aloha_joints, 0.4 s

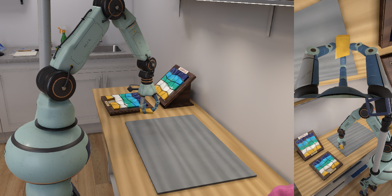R joints -25 31 112 -4 30 -14, 422 206 79, 4 3 -100, 74 67 5, 39, tips 0 -28 147, 22 14 146, -23 14 146. Torso joints 312. Base. Camera 49 -1074 654, 26 90 -36, 96 -27 1
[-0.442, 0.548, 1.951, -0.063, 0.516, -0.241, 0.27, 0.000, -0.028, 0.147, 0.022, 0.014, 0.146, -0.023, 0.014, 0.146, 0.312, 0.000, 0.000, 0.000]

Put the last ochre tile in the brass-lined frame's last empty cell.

[-0.604, 0.543, 1.984, -0.079, 0.443, -0.518, 0.17, 0.000, -0.022, 0.145, 0.018, 0.007, 0.144, -0.020, 0.010, 0.145, 0.312, 0.000, 0.000, 0.000]
